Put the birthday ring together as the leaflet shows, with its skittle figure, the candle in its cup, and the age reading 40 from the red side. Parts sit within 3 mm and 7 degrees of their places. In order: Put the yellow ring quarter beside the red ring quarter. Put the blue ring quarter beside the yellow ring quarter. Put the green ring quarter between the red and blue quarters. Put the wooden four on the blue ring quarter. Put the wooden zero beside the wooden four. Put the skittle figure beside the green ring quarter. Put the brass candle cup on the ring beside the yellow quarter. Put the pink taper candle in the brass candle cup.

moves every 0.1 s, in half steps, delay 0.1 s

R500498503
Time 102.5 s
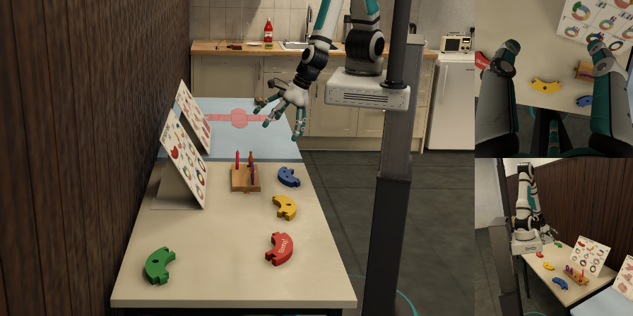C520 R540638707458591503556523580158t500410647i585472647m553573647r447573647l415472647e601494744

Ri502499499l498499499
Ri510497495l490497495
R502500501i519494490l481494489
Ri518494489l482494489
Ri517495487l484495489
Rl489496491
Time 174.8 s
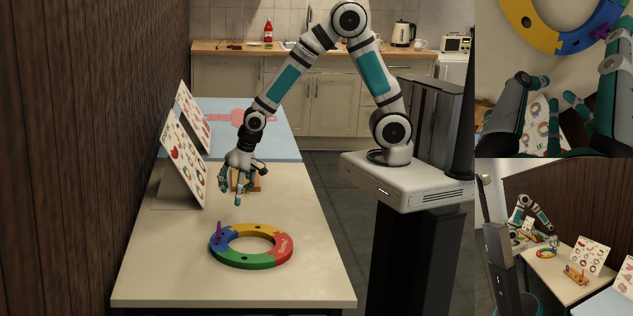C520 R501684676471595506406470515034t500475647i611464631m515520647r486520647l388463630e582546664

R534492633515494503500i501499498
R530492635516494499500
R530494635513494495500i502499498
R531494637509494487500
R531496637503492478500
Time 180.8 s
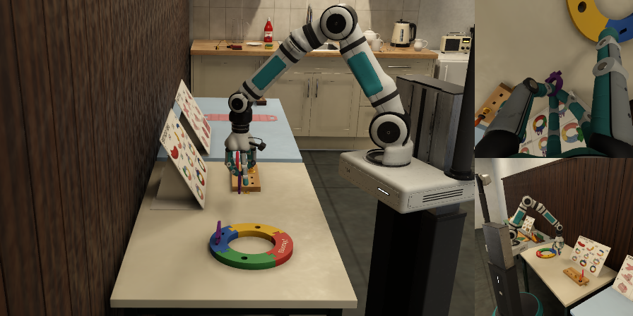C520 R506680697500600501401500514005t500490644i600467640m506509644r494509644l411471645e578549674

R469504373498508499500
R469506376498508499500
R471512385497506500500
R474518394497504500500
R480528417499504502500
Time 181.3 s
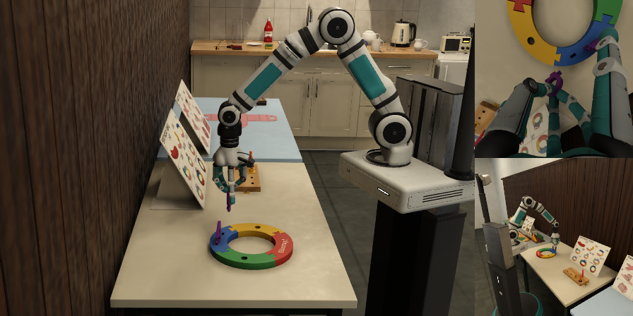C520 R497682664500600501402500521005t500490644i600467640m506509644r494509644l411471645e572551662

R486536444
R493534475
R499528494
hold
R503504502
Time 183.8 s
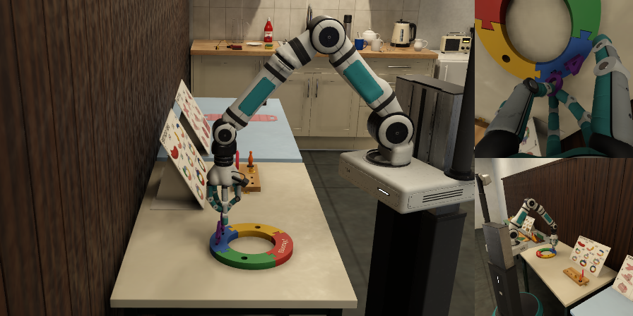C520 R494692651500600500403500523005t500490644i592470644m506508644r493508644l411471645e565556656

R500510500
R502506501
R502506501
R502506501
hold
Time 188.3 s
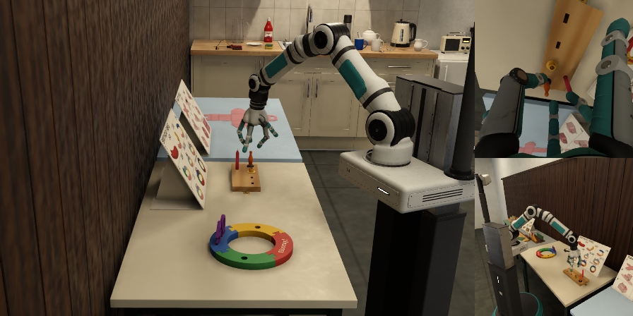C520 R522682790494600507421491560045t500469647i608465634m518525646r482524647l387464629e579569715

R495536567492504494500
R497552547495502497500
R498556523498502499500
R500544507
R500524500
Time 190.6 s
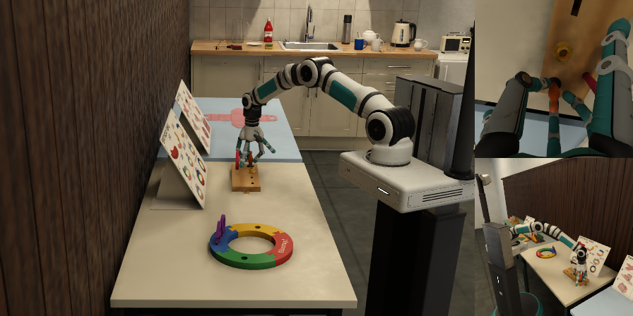C520 R521706805500600500423500563026t500480644i608465634m513518645r488517645l388464630e573598729

Rt500507497i499500500m496495497r504494497l505501504
Rt500497501i502499498m501501501r499502501l499500499
Rt500496503m502502502r498502502
Rt500494503m500500503r497504503
R501500498i501500499m498498501r499502501
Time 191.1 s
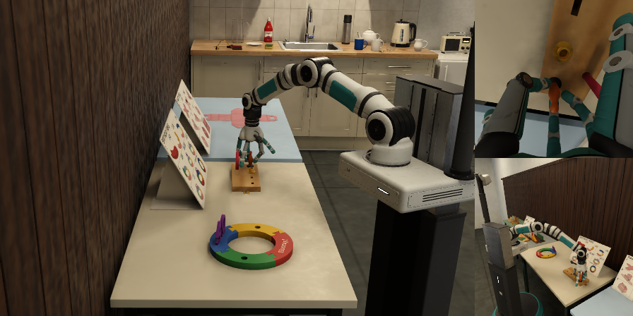C520 R521706805500600500423500563027t500478646i612463630m513518646r488517646l388464630e573598729

Rm497496500
Rm497495500
Rm497496500
Rm497496500
Rm496495500
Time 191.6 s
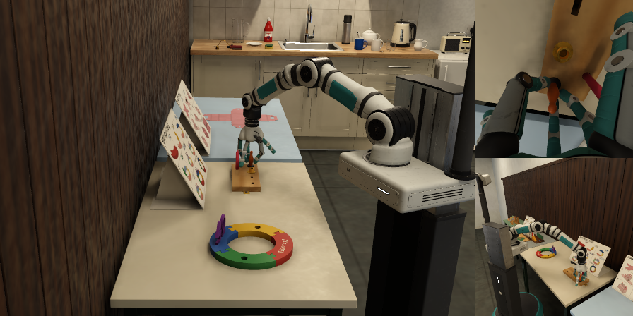C520 R521706805500600500423500563025t500477647i612463629m509512647r487518647l387464629e573598729

Rm496495500
Rm496495499
Rm495494501
Rt500504498m496494499r502497498l500500501
Rt500512494i496502504m494491492r506491495l504501503
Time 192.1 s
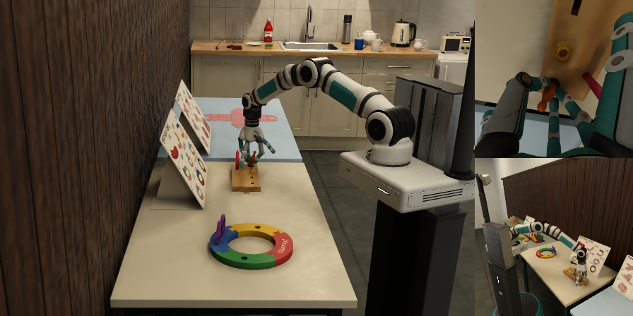C520 R521706805500600500423500563020t500477647i613463629m505507649r487518646l387464629e573598729

Rt500512494i494502505m494491490l506502505
Rt500507497i494502505m496493493r503496498l506502505
Rt500504498i494502505m495493494r502497498l506502505
Rt500504498i494502505m494495495r504494497l506502505
R504484501t500506497i494502504m492494494r505493496l506502504
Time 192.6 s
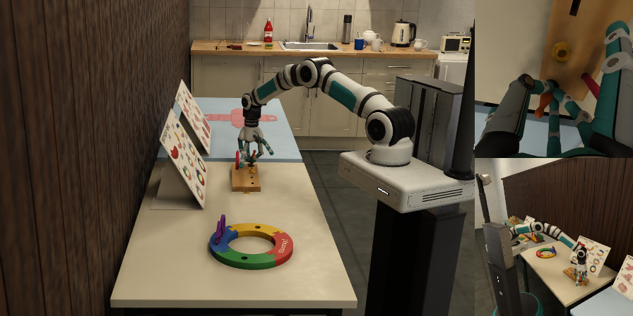C520 R520706805500600500423500563007t500485643i605466635m504503645r492513643l395466635e573598729

R504468498t500508496i494502504m491493493r505492495l506502504
R506454495t500509495i493502504m491493493r506491494l507502504
R508446486t500509494i493502504m492491492r504492495l507502504
R513444453t500508495i493502504m493492493r504494496l507502504
R518442418t500491505i517495488m503505504r496506505l484494488
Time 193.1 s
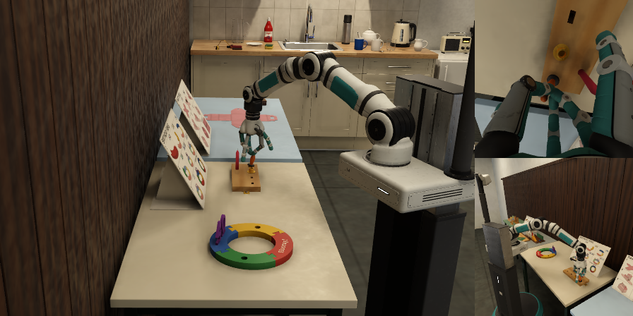C520 R521697802500600500423500563000t500489641i595469642m501500642r493509642l405469642e574592727

R523448390t500495506m501503507r498504505
R527456375500502500500i515495488m500502506r499502504
R527468367498502499500t500502502r502498501
R523474365t500505500r503496500
R515484384t500506500r503495500l499500499
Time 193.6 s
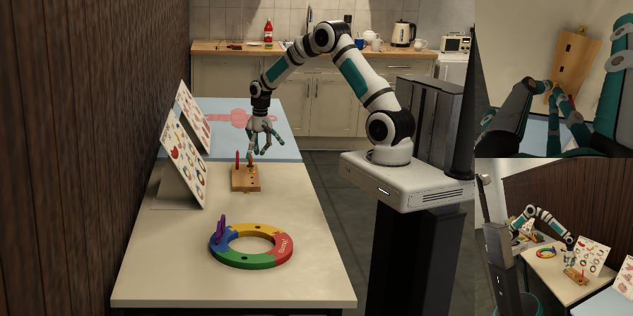C520 R527686772500600501423499564007t500485647i612464630m503503649r491512647l388463630e580565710

R507492437t500506500r504495500
R501500484t500506500r504495499
Rt500507499r506493501
R503498500500500500500t500505498m498499499r506493500
R502496497t500497499m502504501r502499500
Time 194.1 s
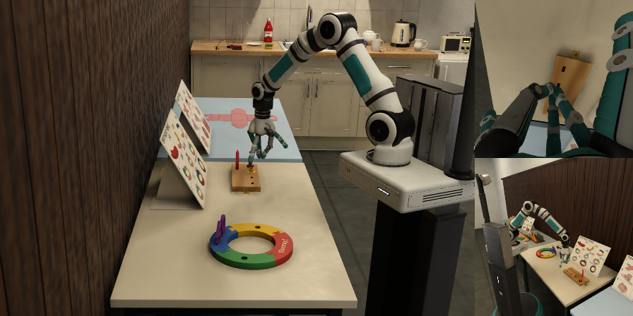C520 R529685760500600500423500564001t500491648i613463629m503503650r492509652l388463629e582557702

Rt500485499m506510499r494509497
Rt500480500m514521498r492512495
Rt500483499m513521497r490515498
Rm511516499r492512498
Rm505508499
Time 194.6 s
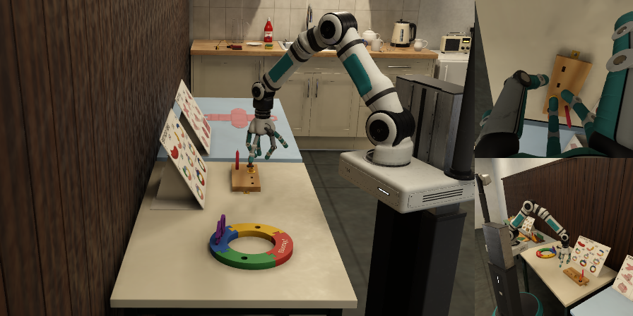C520 R529684760500600500423500564036t500471647i613463629m515520647r485520648l388463629e582557702

hold
hold
Rm501501500
R500498503502500501500
R497496518507500505500
R496496537514500512500
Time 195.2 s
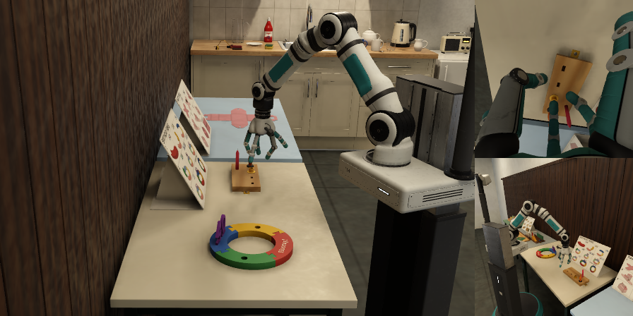C520 R528684761499600501423499564046t500469647i613463629m518525647r482525647l388463629e582557702

R493496556531500526500
R491494569542500537500
R488494587545500536500
R483496601536500525500
R482502599510500502500
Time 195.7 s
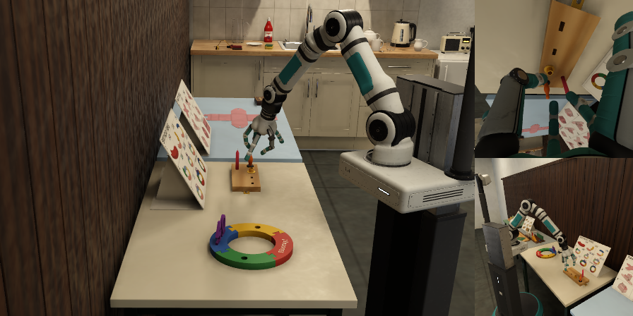C520 R525683780476592530428462558046t500469647i613463629m518525647r482525647l388463629e586555702

R482504592486500485500
R485506577476500478500
R489510554473500479500
R493512539473500479500
R492514533473500479500
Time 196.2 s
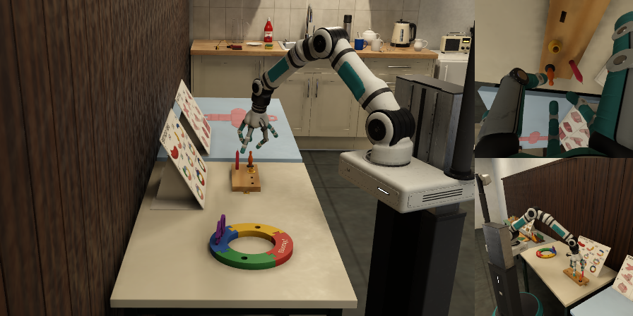C520 R522686800488598516424481562046t500469647i613463629m518525647r482525647l388463629e580570717

R493524527475500483500
R499542516484500489500
R500548507492500494500
R502538501
R501522498
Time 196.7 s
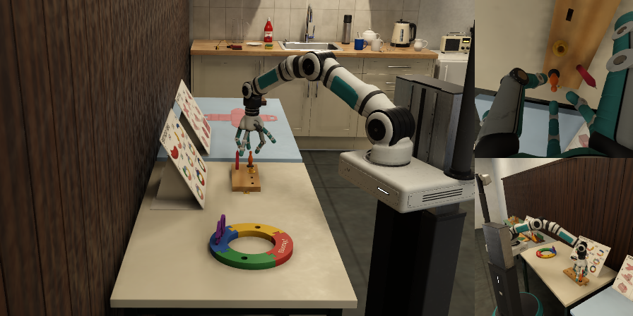C520 R521695805500600499423500563046t500469647i613463629m518525647r482525647l388463629e574591727

R501508498
hold
hold
R501510498t500503500m498498500r502497500
R501522498t500505500m497496500r503496500
R500532500t500505500r503496500
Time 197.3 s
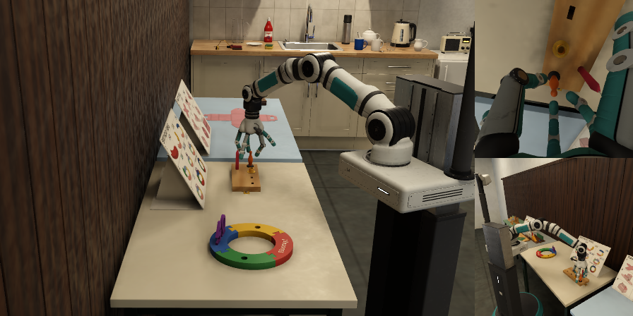C520 R521698805500600500423500563045t500470647i613463629m518525647r482525647l388463629e574594728

R500530500t500505500m497496500r503496500
R501524498t500503499i500500501m498498499r502498499l500500501
R501512498t500509496i498501502m495493496r505493496l502501502
R502506497t500501500i500500501m500499500r501500500l500500501
Rt500504499i498501502m498497499r502497499l502501502
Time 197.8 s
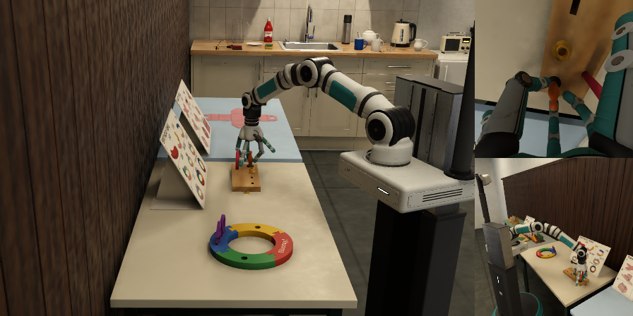C520 R520705805500600500423500563029t500478645i613463629m514519645r486519645l388463629e573598729

R501498498t500507497i495502505m496495498r504494498l505502505
Rt500498501i501500499m501502501r499501501l499500499
Rt500496503i502499498m502502502r498502502
Rt500498502m501501501r499501501
Rt500509495i500499500m495493496r505493496l500500499
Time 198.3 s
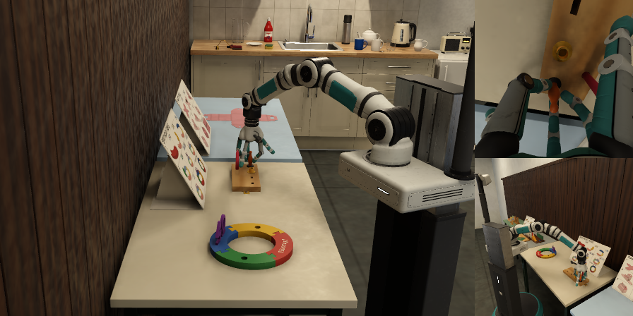C520 R521706805500600500423500563026t500480646i610464632m513518646r488517646l390464632e573598729

Rt500501500i503499497m500500501r500500501l497499497
Rt500501502i503499497m499499502r501499502
Rt500500501i502500498m499500500r501499500
Rt500512494i499501501m493491495r507491494l499500499
Rt500520488i496501504m489485490r511485489l503501502
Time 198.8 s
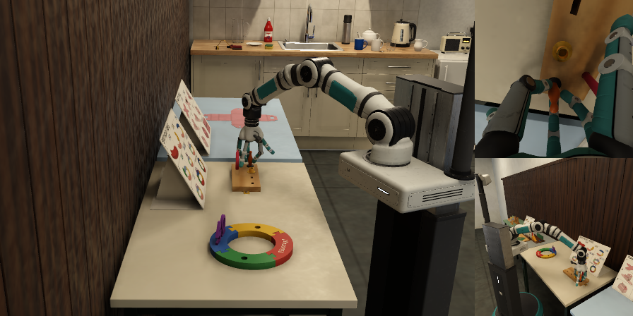C520 R521706805500600500423500563020t500483646i611464631m511516646r489515646l391465632e573598729

Ri494502505l505502504
R501500498i494502505l505501504
R501498498i495502504l503501502
R501484498t500516490i496501503
R501468498
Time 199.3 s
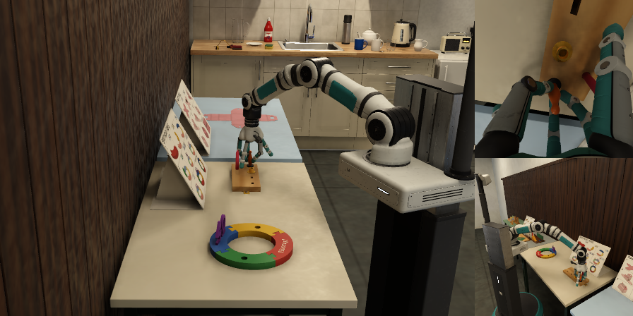C520 R521706805500600500423500563014t500486644i603467638m509513645r491513645l399467639e573598729

R503458492l503501502
R505452482i499500501l505501503
R514452451
R525454415
R530462387l502501501
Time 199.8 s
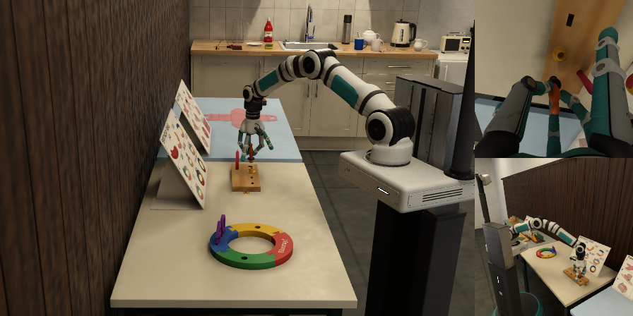C520 R522696800500600500423500564014t500486644i599467640m509513645r491513645l404468642e575587725

R532470371
R530480367r509487492l502501501
R523486365498502499500l503501501
R510490363
R496490363498502499500i501500499l503501501
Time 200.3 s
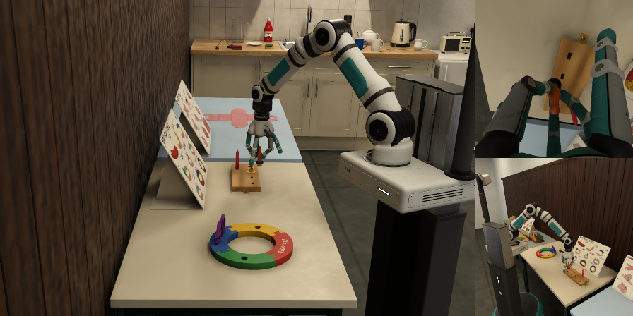C520 R529689767499600501423499564014t500486645i599468641m509513645r491513645l407470644e580562707

R480492364
R472496366498502499500
R469498366
R472500366
R476500364497502500500
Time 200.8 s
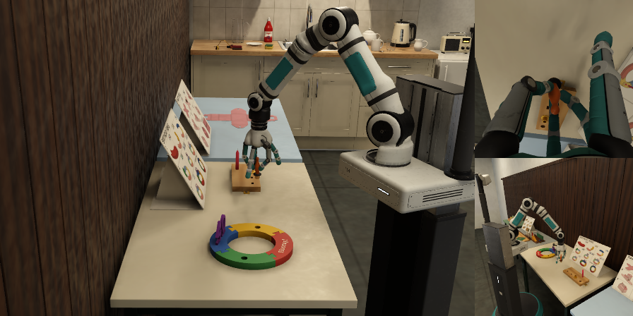C520 R524688731500600501424500565014t500486645i595469643m509513645r491513645l410471644e581552689

R480500364
R483500364
R486500363500502500500
R486500363
R486500363497502500500
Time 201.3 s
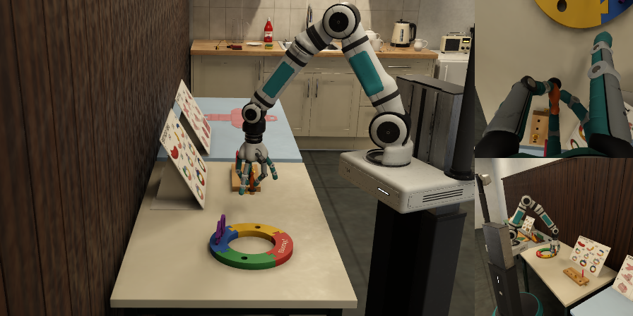C520 R518688695500600501425500566014t500486645i595469643m509513645r491513645l410471644e580548674

R487502364
R487504364497502500500
R489504363
R490504364
R490506364
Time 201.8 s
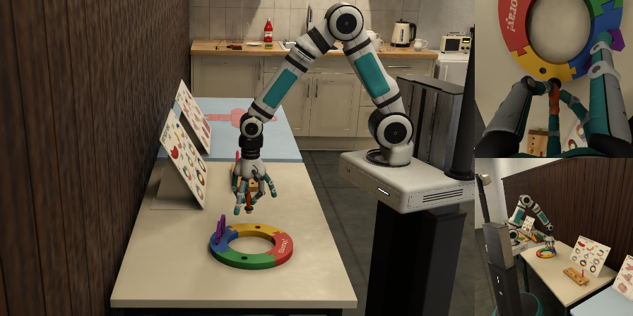C520 R514689659500600501426500568014t500486645i595469643m509513645r491513645l410471644e578547659

R489510365497502500500
R491514369
R492518379
R492524399
R493528427
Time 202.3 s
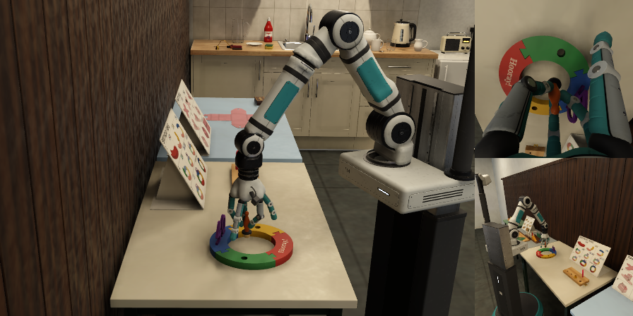C520 R512693624500600501427500568014t500486645i595469643m509513645r491513645l410471644e574552644

R496530461
R498528489
R500518500
hold
hold
